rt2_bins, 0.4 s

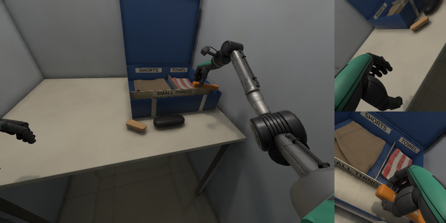R 705 -435 161, 1 12 -99, 100 -9 0, 25, tips 15 27 124, 21 68 125, 4 67 125, -12 67 122, -28 65 109. L 492 227 133, 11 -6 -99, -82 56 -13, 62, tips 15 -8 124, 21 -85 126, 4 -86 125, -13 -86 122, -28 -88 109. Base. Head -22 24. Camera 201 -35 432, 71 -34 -61, -36 -93 10

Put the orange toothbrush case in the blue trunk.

0 128 127 115 128 128 132 228 128 128 128 128 128 128 128 128 128 128 128 128 128 128 128 128 128 128 128 128 128 89 128 128 128 128 128 128 128 128 128 128 128 128 128 128 128 128 128 128 128 128
